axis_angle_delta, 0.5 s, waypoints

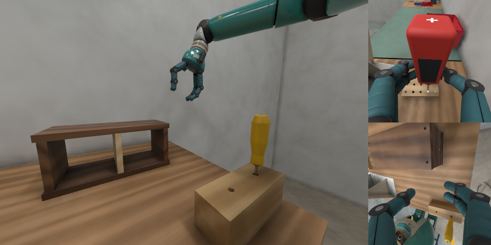R 531 -290 260, 2 42 -91, -2 -91 -42, 54, tips 0 -36 145, 12 35 147, -12 35 147. L 640 448 218, 2 86 -51, 100 -2 0, 35, tips 0 25 145, 12 -27 146, -12 -27 146. Base. Camera 175 -52 215, 82 -56 -14, -57 -83 0

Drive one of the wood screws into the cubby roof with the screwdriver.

right position: 0.0 0.0 0.0; gripper: 5.4; thumb: 0.0 0.0 0.0; index: 0.0 0.1 0.0; middle: 0.0 0.0 0.0
left position: 0.0 -0.1 -0.7; rotation: -0.38 0.89 -0.26 0.2; gripper: 2.0; thumb: 0.0 -3.4 -1.6; index: 0.0 3.0 -1.1; middle: 0.0 3.1 -1.3
